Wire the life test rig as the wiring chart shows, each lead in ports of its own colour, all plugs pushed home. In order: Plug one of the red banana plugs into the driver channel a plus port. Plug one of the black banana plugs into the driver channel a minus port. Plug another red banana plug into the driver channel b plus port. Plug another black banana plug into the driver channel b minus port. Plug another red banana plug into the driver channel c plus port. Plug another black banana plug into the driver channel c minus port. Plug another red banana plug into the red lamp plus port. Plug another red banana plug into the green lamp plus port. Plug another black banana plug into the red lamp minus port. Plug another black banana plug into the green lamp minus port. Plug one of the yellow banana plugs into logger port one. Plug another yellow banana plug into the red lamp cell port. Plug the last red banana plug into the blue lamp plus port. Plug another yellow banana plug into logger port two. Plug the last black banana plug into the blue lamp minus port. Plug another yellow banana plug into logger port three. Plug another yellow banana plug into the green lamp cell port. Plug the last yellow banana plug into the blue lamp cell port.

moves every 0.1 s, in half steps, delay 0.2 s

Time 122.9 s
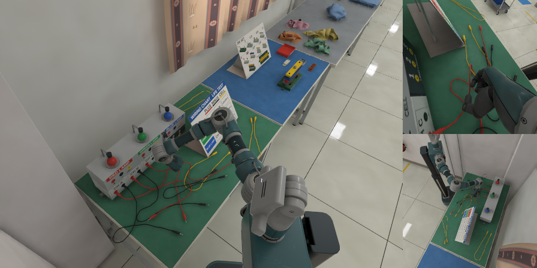C549 R476788445472591530596528502011t518529606i517565608m506544574r490540566l478539559e535701440

R553510498496534486500
R555510499495536488500e511502504
R557510500495536488500e513498504
R559512500495536488500
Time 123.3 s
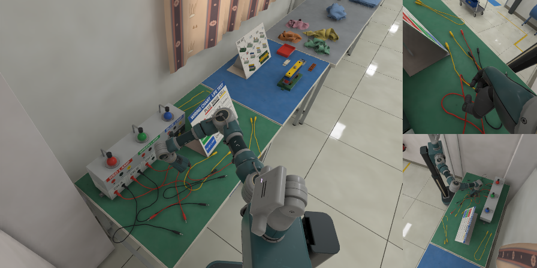C549 R487790445489594533596519478011t518529606i517565608m506544574r490540566l478539559e537701441

R561514499495534488500
R563514500495534490500
R565514500497536491500
R565514500499536491500
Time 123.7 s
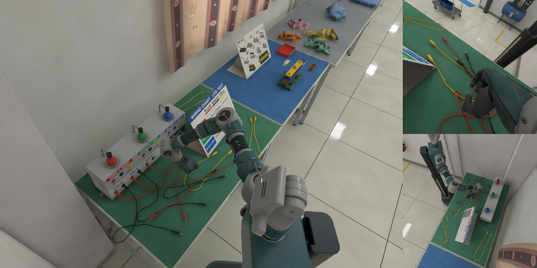C549 R499793445504595530588511454011t518529606i517565608m506544574r490540566l478539559e542702442

R568514499499536489500
R568512499499536489500
R568514499501536490500
R566514498503536490500
